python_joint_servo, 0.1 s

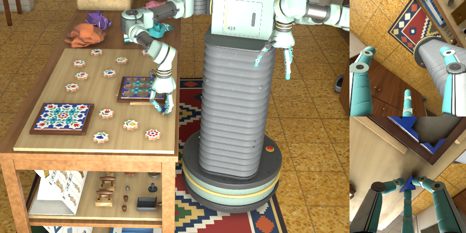R joints 88 39 -95 91 -123 101 91, 541 -230 32, 0 -1 -100, -33 94 -1, 21, tips 0 -16 147, 17 10 146, -17 10 147. L joints 108 43 -85 114 -115 125 -60, 425 191 224, 0 0 -100, 0 -100 0, 142, tips 0 82 147, 71 -41 147, -71 -41 147. Torso joints 268. Base. Camera 2071 231 1018, -81 -22 -54, -27 96 1
right.servo_j([1.542, 0.689, -1.661, 1.585, -2.149, 1.764, 1.586])
right.gripper.move(0.021)
right.move_thumb(0.000, -0.016, 0.147)
right.move_index(0.017, 0.010, 0.146)
right.move_middle(-0.017, 0.010, 0.147)
left.servo_j([1.878, 0.747, -1.476, 1.986, -2.006, 2.179, -1.053])
left.gripper.move(0.142)
left.move_thumb(0.000, 0.082, 0.147)
left.move_index(0.071, -0.041, 0.147)
left.move_middle(-0.071, -0.041, 0.147)
torso.move(0.268)
base.move(0.000, 0.000, 0.000)

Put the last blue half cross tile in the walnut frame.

right.gripper.move(0.013)
right.move_thumb(0.000, -0.011, 0.147)
right.move_index(0.013, 0.008, 0.146)
right.move_middle(-0.013, 0.008, 0.147)
